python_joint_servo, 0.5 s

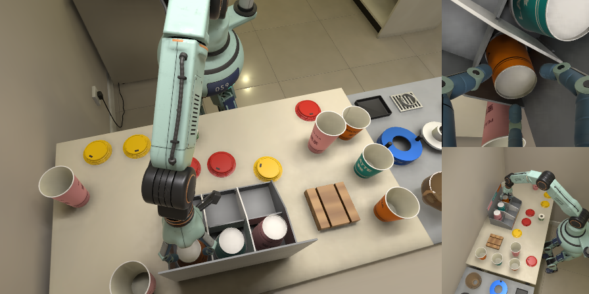R joints 41 44 74 12 44 -24, 502 -418 137, 21 -9 -97, 89 -40 23, 66, tips 0 -40 147, 36 21 147, -36 21 147. Torso joints 280. Base. Camera 637 -426 823, -39 28 -88, 58 82 0
arm.servo_j([0.708, 0.760, 1.296, 0.218, 0.775, -0.410])
arm.gripper.move(0.066)
arm.move_thumb(0.000, -0.040, 0.147)
arm.move_index(0.036, 0.021, 0.147)
arm.move_middle(-0.036, 0.021, 0.147)
torso.move(0.280)
base.move(0.000, 0.000, 0.000)

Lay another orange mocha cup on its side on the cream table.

arm.servo_j([0.638, 0.682, 1.322, 0.400, 0.887, -0.345])
arm.gripper.move(0.030)
arm.move_thumb(0.000, -0.024, 0.146)
arm.move_index(0.020, 0.011, 0.146)
arm.move_middle(-0.021, 0.012, 0.145)
